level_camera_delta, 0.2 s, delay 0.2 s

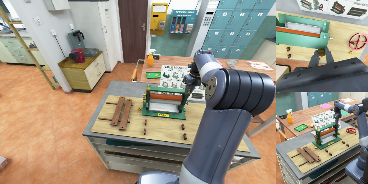R 319 436 501, 0 100 0, 95 0 31, 23. Base. Camera 662, 0 66 75, 100 0 0

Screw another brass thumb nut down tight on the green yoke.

R500500500500542500491 B500500500
